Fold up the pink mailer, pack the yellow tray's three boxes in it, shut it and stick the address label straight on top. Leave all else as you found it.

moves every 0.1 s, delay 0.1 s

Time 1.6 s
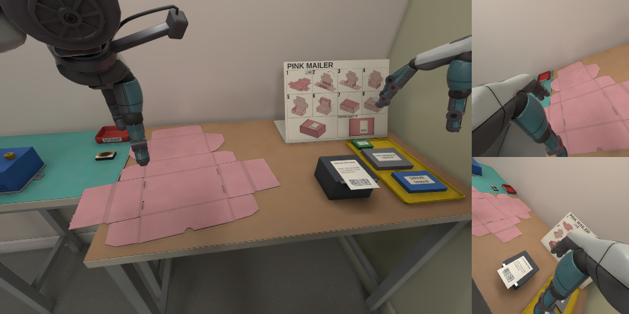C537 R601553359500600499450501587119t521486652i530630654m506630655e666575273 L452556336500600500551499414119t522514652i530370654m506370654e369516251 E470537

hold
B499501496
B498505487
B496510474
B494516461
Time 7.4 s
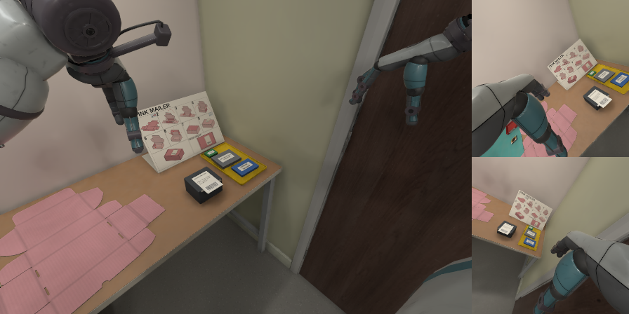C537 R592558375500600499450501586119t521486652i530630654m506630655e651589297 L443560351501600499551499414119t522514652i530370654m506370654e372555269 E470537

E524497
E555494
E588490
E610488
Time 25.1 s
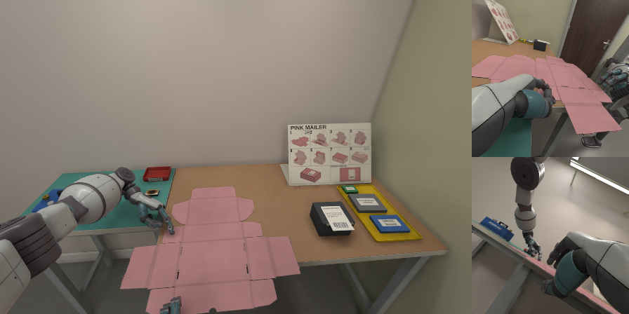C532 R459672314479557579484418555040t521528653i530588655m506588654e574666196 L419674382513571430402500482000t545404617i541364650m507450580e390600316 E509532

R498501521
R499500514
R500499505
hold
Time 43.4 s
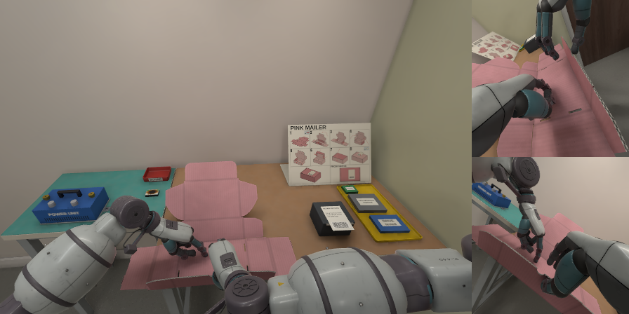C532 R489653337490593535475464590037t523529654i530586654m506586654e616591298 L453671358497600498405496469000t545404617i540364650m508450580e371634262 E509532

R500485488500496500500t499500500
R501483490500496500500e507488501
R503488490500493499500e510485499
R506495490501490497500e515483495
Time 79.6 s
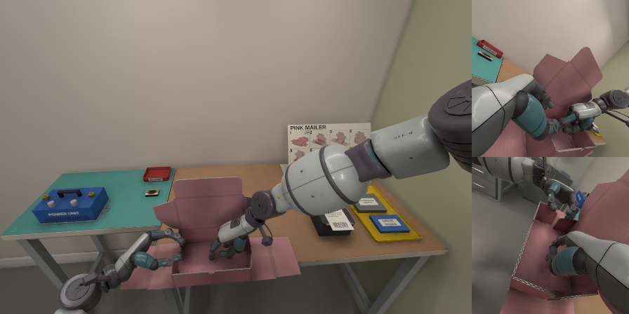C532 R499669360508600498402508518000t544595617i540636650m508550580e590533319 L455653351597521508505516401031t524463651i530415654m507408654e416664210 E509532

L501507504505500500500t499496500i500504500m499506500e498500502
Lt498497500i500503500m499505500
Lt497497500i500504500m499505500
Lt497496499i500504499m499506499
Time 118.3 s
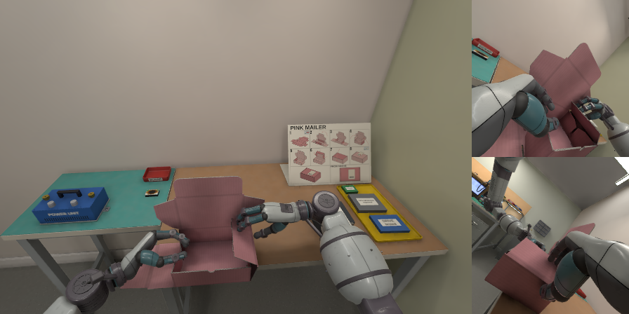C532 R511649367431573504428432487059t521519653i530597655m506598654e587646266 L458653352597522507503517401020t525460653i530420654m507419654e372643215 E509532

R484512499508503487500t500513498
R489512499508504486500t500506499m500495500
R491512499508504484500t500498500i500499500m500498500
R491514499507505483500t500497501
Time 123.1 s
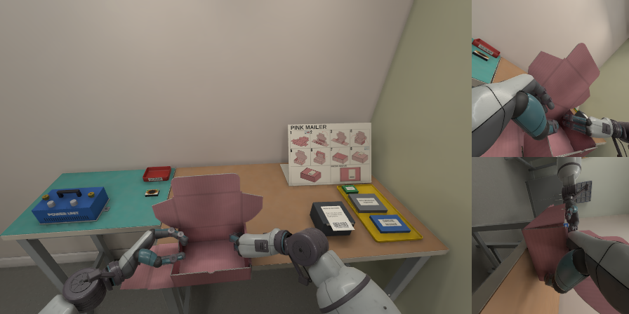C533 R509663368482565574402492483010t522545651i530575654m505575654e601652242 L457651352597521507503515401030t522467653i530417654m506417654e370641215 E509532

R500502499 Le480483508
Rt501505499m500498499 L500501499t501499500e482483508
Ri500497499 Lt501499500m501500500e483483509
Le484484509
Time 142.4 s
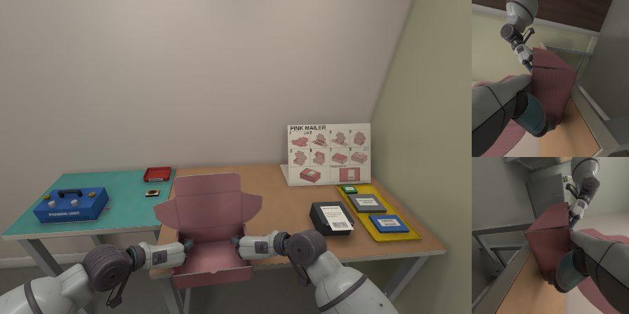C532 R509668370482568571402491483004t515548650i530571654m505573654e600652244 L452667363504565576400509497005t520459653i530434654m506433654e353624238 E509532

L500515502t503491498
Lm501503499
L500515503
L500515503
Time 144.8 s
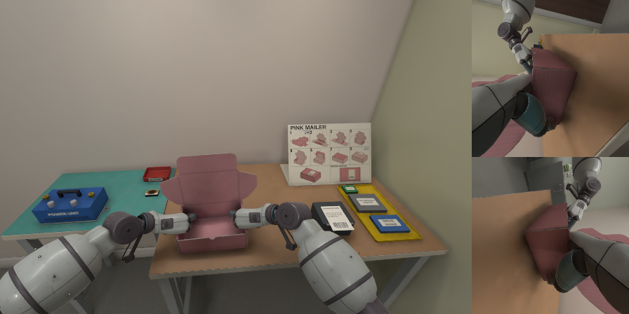C532 R507664398485566573401493486004t516548651i531571654m506573654e590645266 L450666394506565576400508501005t519459653i530433654m506433654e361624261 E509532

R498502518 L499504521499501500500
R498503516502500501500 L499505518
R498504513 L499506514500501500500
R499504506502500500500 L500506508
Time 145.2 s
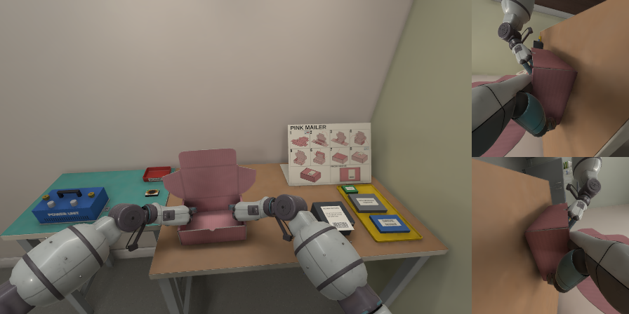C532 R506665405485567573401492487004t517548651i531571654m506573654e587643270 L449667401506566575400508501005t519459653i530434654m506433654e363624266 E509532

R499501502502500500500t506524491m501492496 L500505504
hold
hold
L500505501t500491498
R500502498 L500505499 B502500500
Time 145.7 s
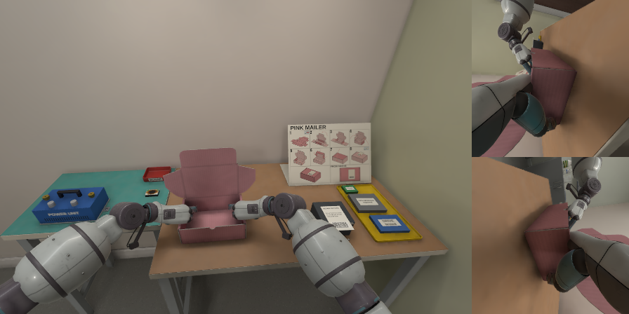C532 R506665406485567573401492487004t516548651i531571654m507573654e586643272 L449667402506566575400508501005t519459653i530434654m506433654e364625267 E509532

R500502495 L501505496 B504501500
R500502493e500507489 L501505494 B507502500
R500501492 L501505492 B509503500
R500501490 L500505490 B510503500
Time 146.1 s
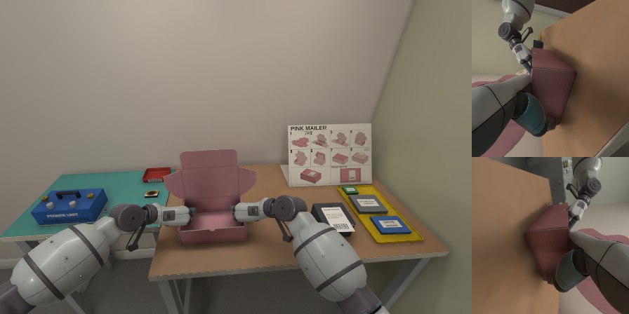C532 R506666403485567573401492487004t516548651i531571654m507573654e586644270 L449667400506566575400508501005t519459653i530434654m506433654e363625266 E509532

R500502488 L501505489 B512503500
R500502486 L501505487 B513503500
R500501486 L502505486 B514504500
R500500485 L502505485 B515504500
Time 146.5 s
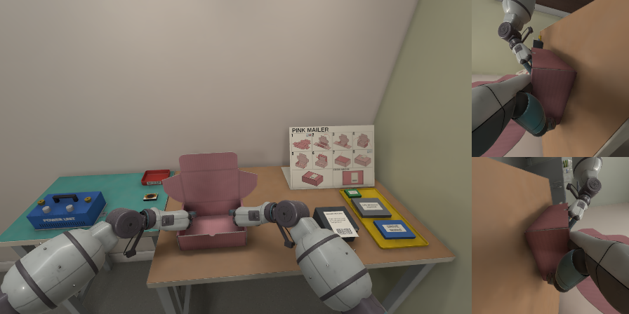C532 R507666398485567573401492487004t517548651i531571654m507573654e588646265 L449667394506566575400508501005t519459653i530433654m506433654e361624262 E509532

R500500485 L501505484 B515504500
R500500485 L501505485 B515504500
R501501485 L502505485 B514504500
R501501486 L502505486 B513503500
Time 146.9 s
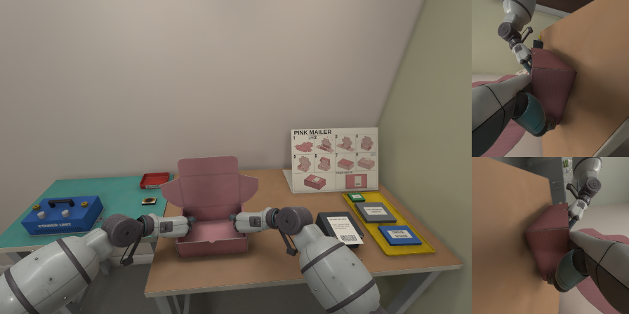C532 R507666391486567573401492488004t516548651i531571654m507573654e591648260 L450667387506566575400508501005t518459653i530433654m506433654e358623257 E509532

R500500487 L501505487 B512503500
R500500488 L501505488 B512503499
R500500490 L501505490 B510503499
R500501492 L501505492 B508502500
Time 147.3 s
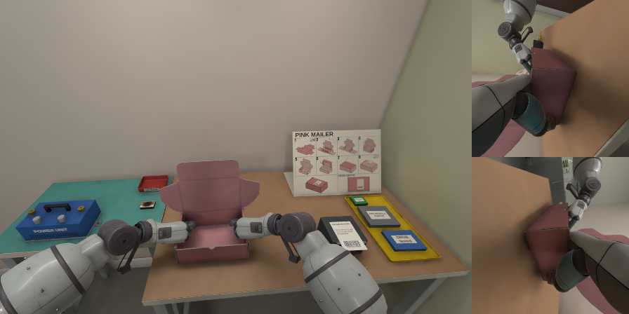C532 R508666386486567573401492488004t517548651i531571654m507573654e594649256 L451667382506566575400508501005t518459653i530434654m506433654e356622254 E509532

R500500495t505523490 L501504494 B506501500
R499500497
L501505499 B501501500
hold
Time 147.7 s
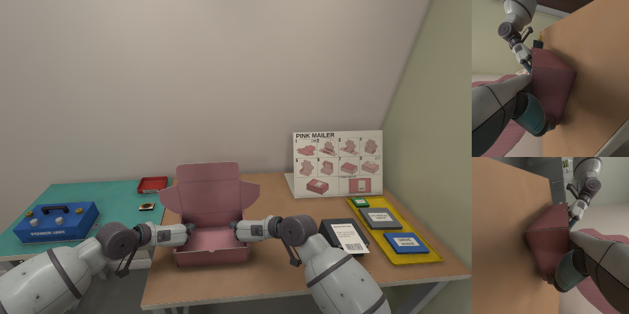C532 R508666383486567573401492487004t516548651i531571654m507573654e594650254 L451667380506566575400508501005t518459653i530434654m506433654e355621252 E509532

hold
R499501500
hold
hold
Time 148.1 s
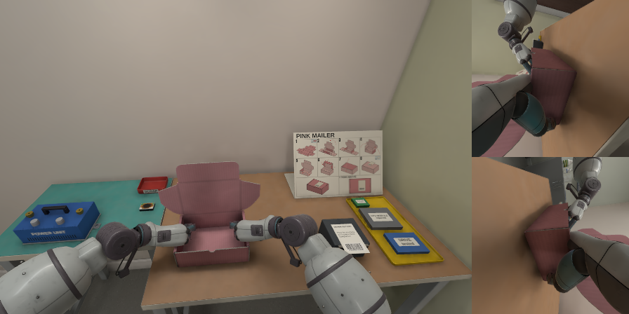C532 R508666383486567573401492488004t516548651i531571654m507573654e595650254 L451667380506566575400508501005t518459653i530434654m506433654e355621252 E509532

hold
R498500501500500500500t502512496i499492497m500496498 L498500501500500500500t500496499i500503499m500501500
R497500500t500501500i500500501m500499500 L497500501t500501500i500501500m500501500
R496500500t501499500i500501500m500501500 Li500500499m500499500
R497499499 L498499499t500501500i500499500
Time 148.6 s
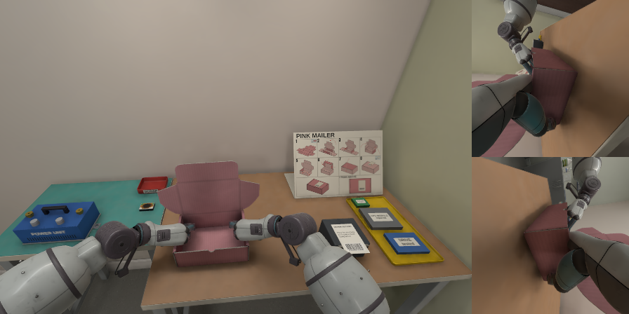C533 R507666383486568572401492488006t516547651i531572654m506573654e594650254 L450667380506567574400508501006t518459653i530433655m506433655e355621252 E509532

R499495498t501500499i500501499m500501499 L499496498t500501500i500499500m500499500
R500491498t500502500i500500499m500500499 L500493498t500499500i500501500
R500487498498500500500t500498500i500503500m500503500 L501490497498500500500t500503500i500498500m500497500
R500484497496499500500t502492501i500508501m500507501 L501487495495500500500t501507500i500490500m500491500
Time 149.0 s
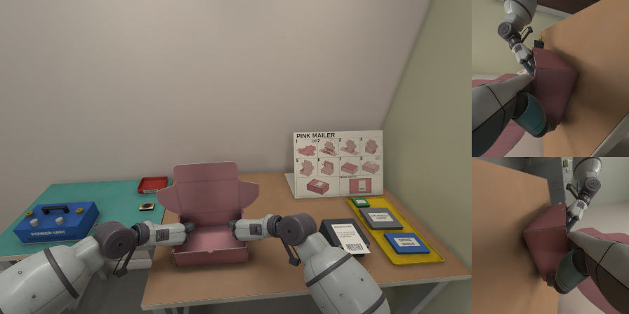C533 R507664383486567573401492488009t516545651i531573654m506574653e595650254 L450665379506566575400508501009t518461653i530431655m506431655e354620252 E509532

R500481495493498499500t504485501i499512501m500511501 L502483491493499500500t502511500i500485500m500487500
R500479493491498499500t504485501i499512500m500512500 L503480488491499499500t502511500i500486500m500486500
R500476490490498499500t502487501i499511500m499511500 L503478485489499499500t502510500i500488500m500487500
R500476488489498499500t501491501i500508500m499508500 L502477484488499500500t501509500i500489500m500489500
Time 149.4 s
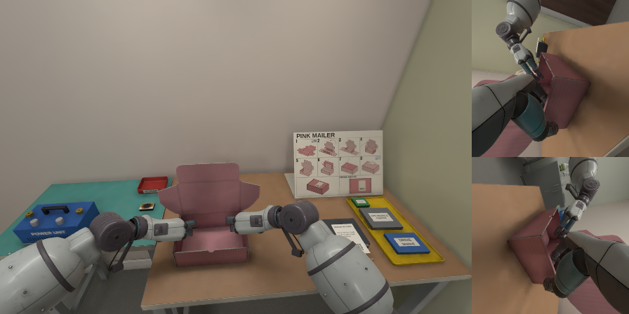C533 R507655380485574566401492486034t520532652i530585655m506585654e596646259 L451658375506573568400509500033t520471653i530418654m506418655e352616253 E509532

R502477488489499499500i500505500 L501475485489499500500t501505500m500493500
R505479488490500500500t501500500i500499500m500499500 L499476488489499499500t500502500
R510483489491506501500t501498500i500502500m500501500e503498501 L496480492490499497500t500499500
R515487490492513503500t501495500i500506500m500505500 L495483496490499495500t500498500
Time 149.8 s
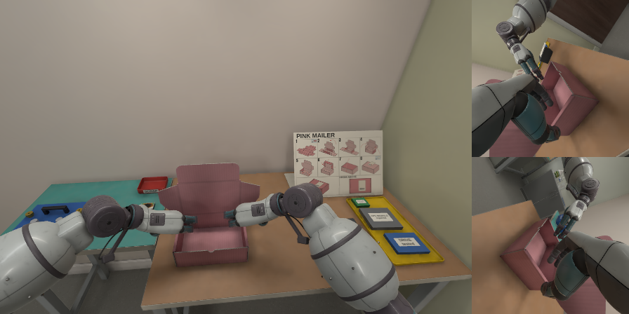C532 R508646374485583554401491486049t521523653i530592654m506593654e599641266 L451648368505583555400509496052t521479653i530407654m506407655e348610257 E509532

R523490492493517504500t500491500i500509500m500509500 L492485496490498494500
R531490494494518504500t500489500i500510500m500511500 L491485496491498494500
R535492495494518504500t500489500i500510500m500511500 L490486495491498494500
R537496496494517503500t500489500i500511500m500511500 L488486495490498493500e495492496
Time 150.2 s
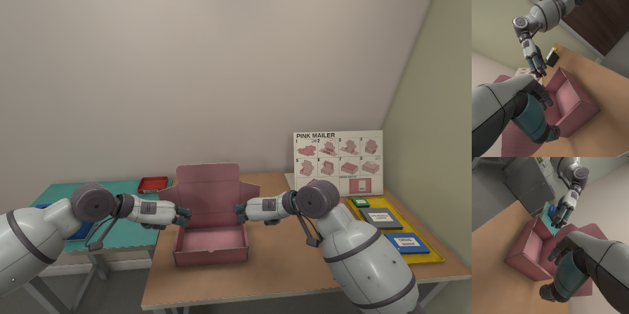C532 R518641371492588547402486511066t521515653i530601655m505601654e602643260 L448641366511590543402516492050t521477653i530407654m506407655e346605258 E509532

R541498496494517503500t500491500i500509500m500508500 L484484494489498492500
R545499496494517503500e514503479 L480482492488498492500
R549500497494517503500e513503480 L477481490487498492500
R552500499495518503500 L476481490486498491500
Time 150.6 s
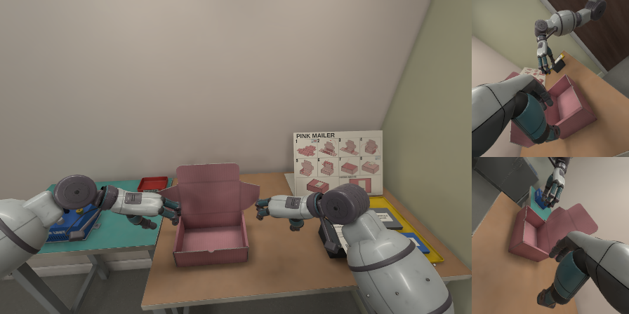C533 R536640368499592540409483537089t521504653i530613655m505612654e608644251 L442634362521594529404525485050t521477653i530407654m506407655e342600255 E509532

R554499500495518503500 L474481490486497492500
R554500501494517503500 L475484491488497493500
R554500502494516503500 L484490494493499495500
R555500502494516502500e512496489 L494498498497500498500
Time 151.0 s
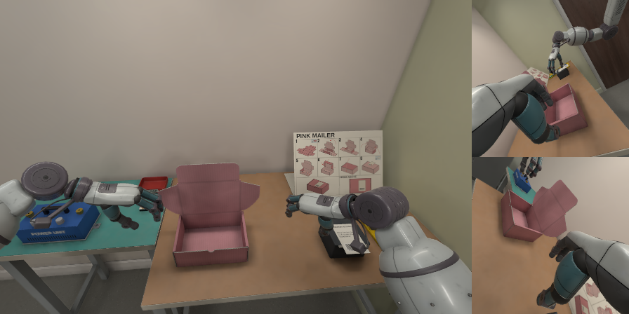C532 R560639368503595531423482561090t521503653i530613655m505613654e615643244 L432625357532594512409534476050t521477653i530407654m506407655e338593250 E509532

R555500503495516502500
R555501503495517502500
R554500503494517503500
R554499503494517503500
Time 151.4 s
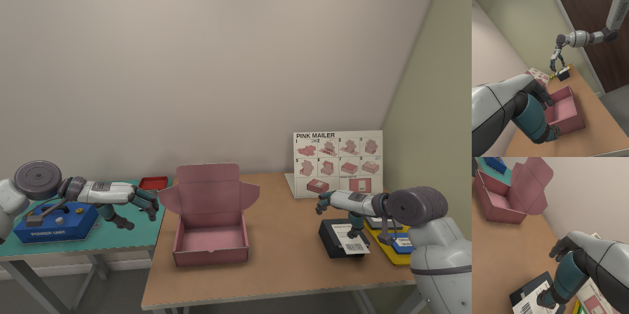C533 R584640368505597522441485580090t521503653i530613655m505613654e620640239 L430625356534594509410535475050t521477653i530407654m506407655e338593249 E509532

R555499503495517502500e509493499
R554500503494517502500e508494500
R552500502494517503500e508493502
R552500502495517503500
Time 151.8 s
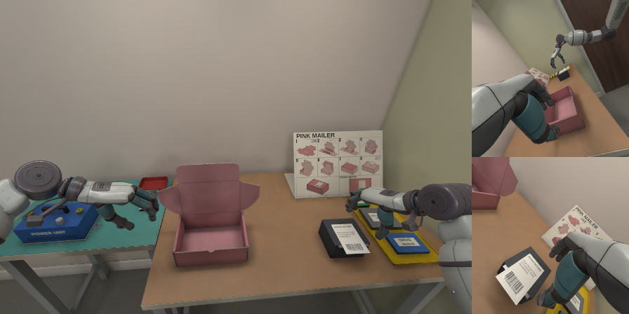C532 R611639369504599510468491594090t521503653i530613655m505613654e626636239 L430625356533594509410535475050t521477653i530407654m506407655e338593249 E509532

R550503500495514502500
R549506499496511501500
R548513498497509501500
R547520498498508501500
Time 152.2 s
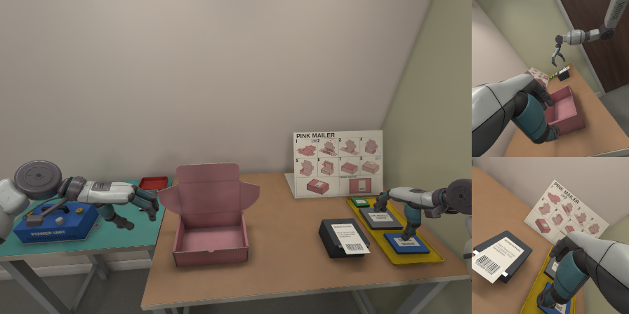C532 R630641369501600503486497599090t521503653i530613655m505613654e629633239 L430625356533594509410535475050t521477653i530407654m506407655e338593249 E509532

R539524500498506500500
R530524503499505500500
R522523507 L500500500
R516522508500501499500
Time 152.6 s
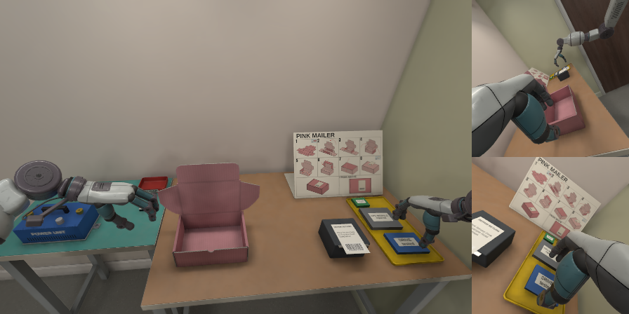C532 R647650369499600500496500600090t521503653i530613655m505613654e631632238 L430625356533594509410535475050t521477653i530407654m506407655e338593249 E509532

R511521507
R507519506
R503512503
R501504501
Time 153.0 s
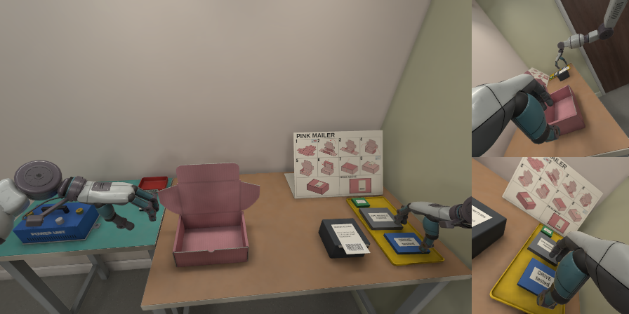C533 R653660372500600500496500600090t521503653i530613655m505613654e630632240 L430625356533594509410535475050t521477653i530407654m506407655e338593249 E509532

hold
hold
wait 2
L500500499
R500499499
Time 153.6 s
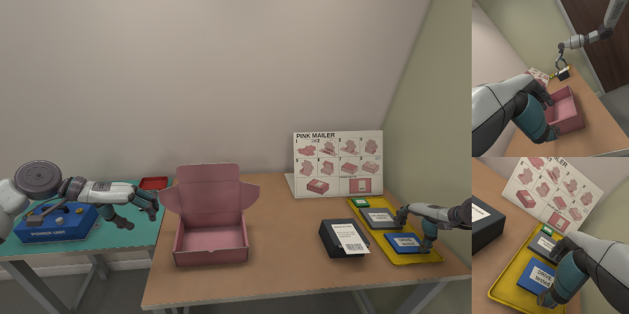C532 R653661372500600500497500600090t521503653i530613655m505613654e630632240 L430625356533594509410535475050t521477653i530407654m506407655e338593249 E509532

L500501499
hold
L500500500
hold
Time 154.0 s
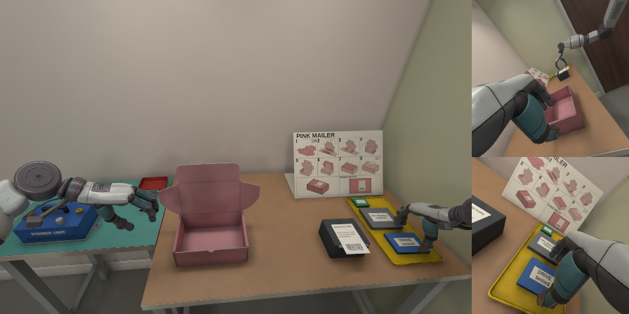C532 R653660372500600500496500600090t521503653i530613655m505613654e630632240 L430625356533594509410535475050t521477653i530407654m506407655e338593249 E509532

R500502500t500501500i500499500m500499500
R499503498
R498504497e496504498
R498505498
R498506499
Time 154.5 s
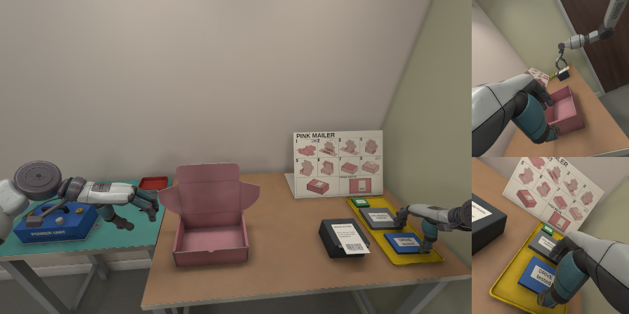C532 R653661371500600500497500600089t521504653i530612655m505612654e629633239 L430625356533594509410535475050t521477653i530407654m506407655e338593249 E509532

R499505499
R500505499
R500505500
R500505500
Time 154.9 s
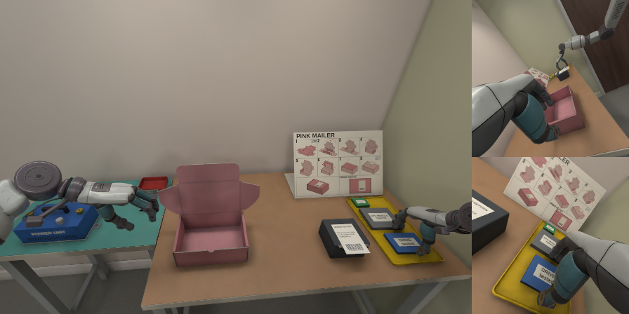C532 R652664371500600500497500600088t521504653i530612655m505612654e628634238 L430625356533594509410535475050t521477653i530407654m506407655e338593249 E509532

R500505500
R500505500
R500505500
R500505500
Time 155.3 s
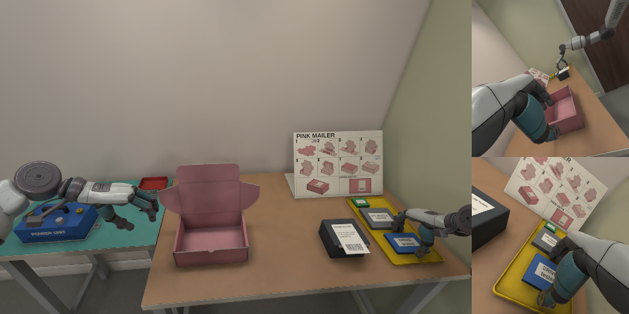C532 R652667371500600500496500600088t521504653i530612655m505612654e628635238 L430625356533594509410535475050t521477653i530407654m506407655e338593249 E509532

R500505500
R500504500
Rm500501500
hold
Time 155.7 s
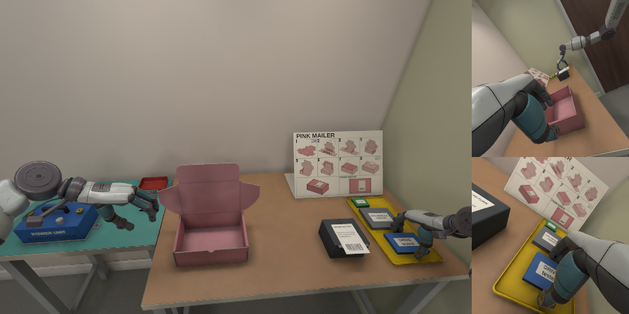C532 R653668371500600501496499600088t521504653i530612655m505611654e627635238 L430625356533594509410535475050t521477653i530407654m506407655e338593249 E509532

Rm501502500
hold
Rt500503500i500497500m500497500
R500500501t500505500i500495500m500495500
Rt500505500i500495500m500495500
R500499500t500505500i500495500m500495500
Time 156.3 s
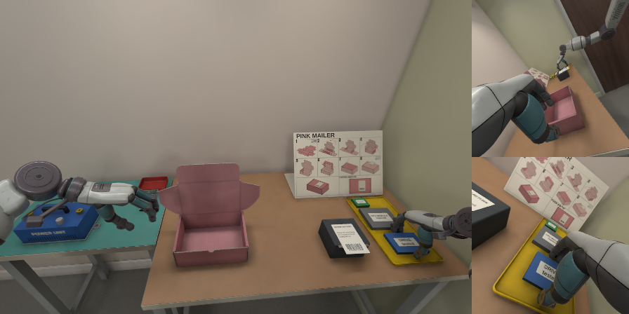C532 R652668371500600501497499600083t521506653i530610655m506608654e627635238 L430625356533594509410535475050t521477653i530407654m506407655e338593249 E509532

Rt500501500i500499500m500500501
Rt500504500i500497500m500499500
R500498500t500509500i500495500m500497500
R500497500t500512500i500493500m500496499
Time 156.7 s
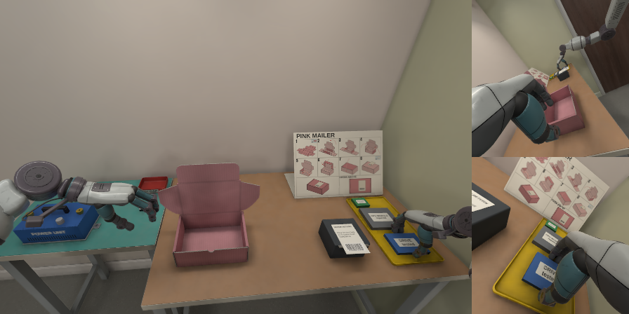C532 R652668371500600500496500600077t521509653i530606655m506606655e627635238 L430625356533594509410535475050t521477653i530407654m506407655e338593249 E509532

R500493500
R500488500t501511500i500492500m500494500
R497482500t501506500i500495500m500496500
R492475500t500505500i500496500
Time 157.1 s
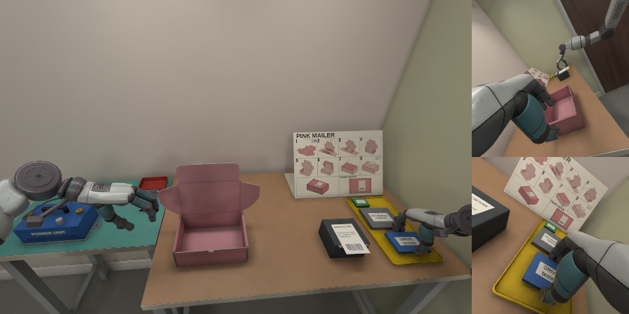C533 R652665371500600500497500600074t521511653i530605655m506605654e628634238 L430625356533594509410535475050t521477653i530407654m506407655e338593249 E509532

R486471501
R481469501
R476470501499498500500
R471472501499495500500
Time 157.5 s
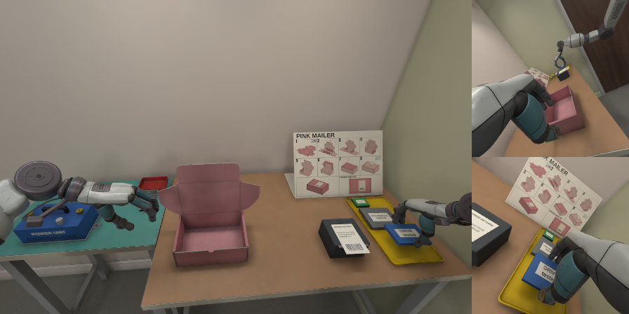C532 R647653371500600500497500600075t521510653i530605655m506605655e629633239 L430625356533594509410535475050t521477653i530407654m506407655e338593249 E509532

R465474501500494501500
R460478501500494501500
R457483501500492500500e492503510
R456491501500489500500
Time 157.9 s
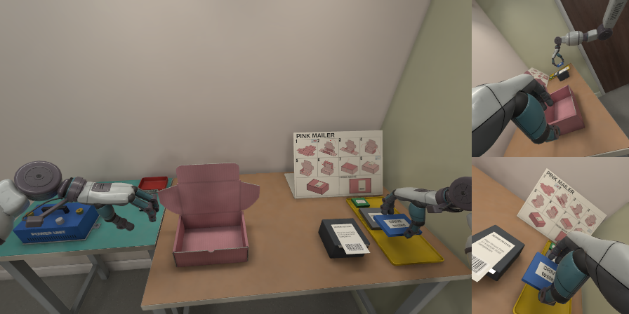C532 R632642372500600500489500599075t521510653i530605655m506605655e629632243 L430625356533594509410534475050t521477653i530407654m506407655e338593249 E509532

R455497502499486501500
R454500502499483501500
R452500503500482501500 L500500500
R450500502500481501500
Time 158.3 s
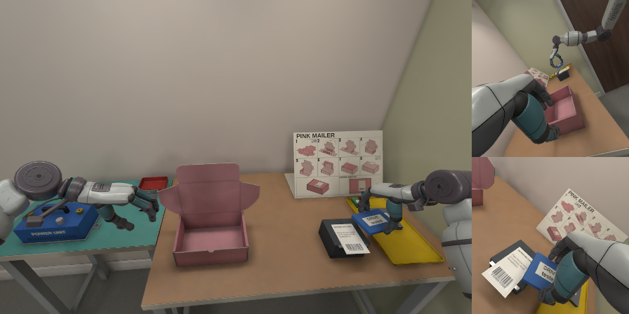C532 R612640372500600500469500595075t521510653i530605655m506605655e625633247 L430625356533594509410534475050t521477653i530407654m506407655e338593249 E509532

R448500502500481501500
R448500503500482500500e484504518
R448501503500482500500
R446501502499482501500
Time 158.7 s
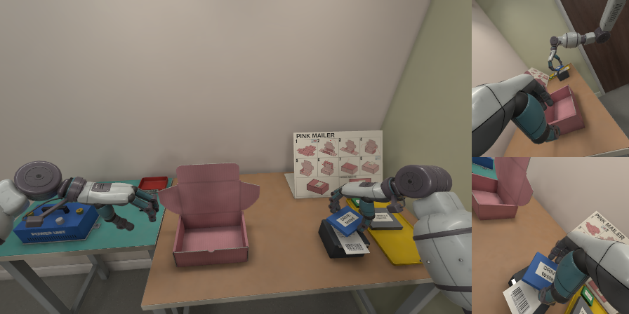C532 R590640373501600500443500582075t521510653i530605655m506605655e620634253 L430625356533594509409534475050t521477653i530407654m506407655e338593249 E509532

R447500502499482501500
R447500502500482501500
R447500502500482501500
R447500501500482500500
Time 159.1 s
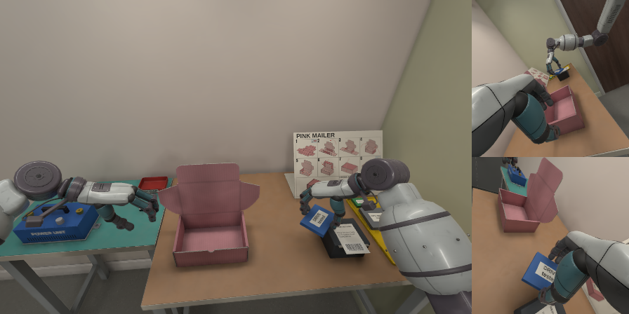C533 R566640374500600500423500564075t521510653i530605655m506605655e613635262 L430625356533594509409534475050t521477653i530407654m506407655e338593249 E509532

R447500500500482500500e475500523
R447500500500482501500
R447501500499483501500
R448500499500485500500
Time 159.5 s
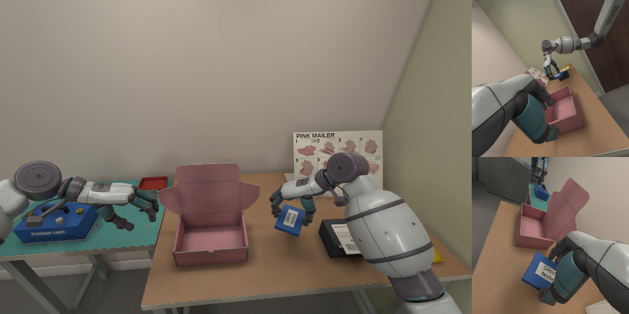C533 R540640374500600500407500537075t521510653i530605655m506605655e600634275 L430625356533594509409534475050t521477653i530407654m506407655e338593249 E509532

R448501498500487500500
R447501497500488501500
R447502497500488501500
R448502497500487500500e475494519
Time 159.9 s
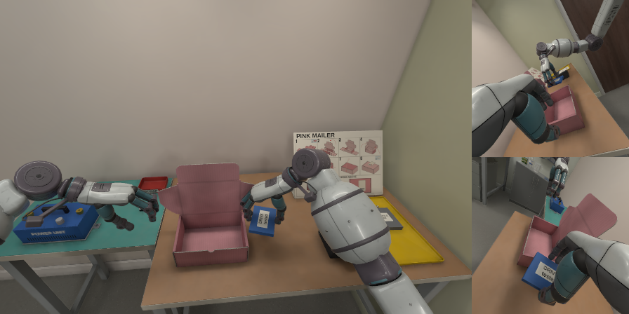C533 R520641373500600500402500520075t521510653i530605655m506605655e591633281 L430625356533594509409534475050t521477653i530407654m506407655e338593249 E509532

R450502497500487500500e485486521
R454503497500487501500e494480522
R460503497500490501500e491485518
R465505497e484495510
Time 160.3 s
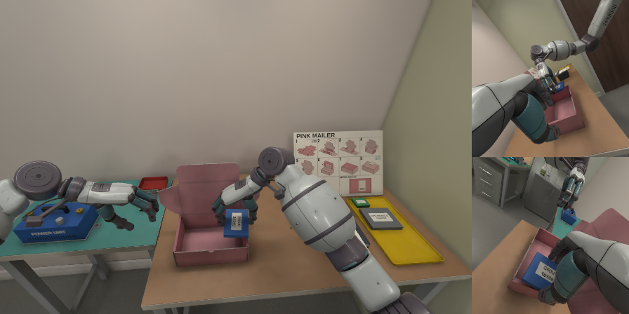C533 R498642372501600500400501500075t521510653i530605655m506605655e583627291 L430625356533594509410534475050t521477653i530407654m506407655e338593249 E509532

R467507497
R470507498
R478507498
R489503499
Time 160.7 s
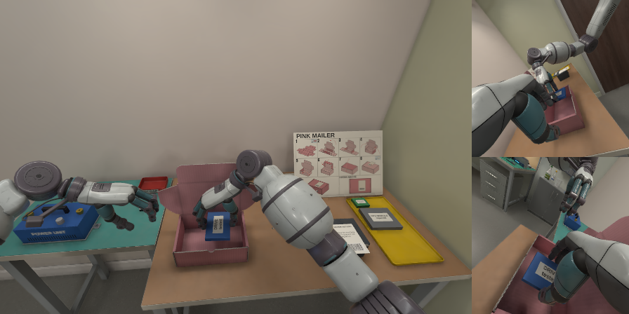C532 R483645371500600500400500496075t521510653i530605655m506605655e576627294 L430625356533594509410534475050t521477653i530407654m506407655e338593249 E509532

hold
hold
hold
hold
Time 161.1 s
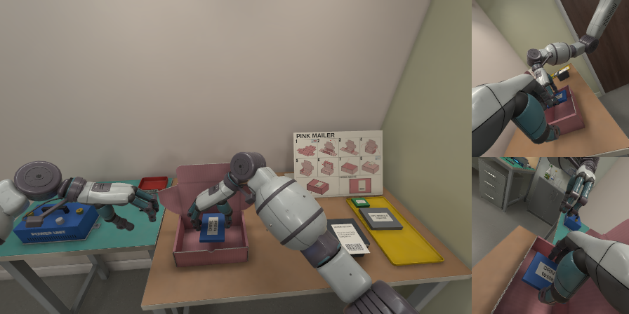C532 R480646371500600500400500496075t521510653i530605655m506605655e574627294 L430625356533594509410535475050t521477653i530407654m506407655e338593249 E509532

R498512502
R497524503
R497528502
R497523502
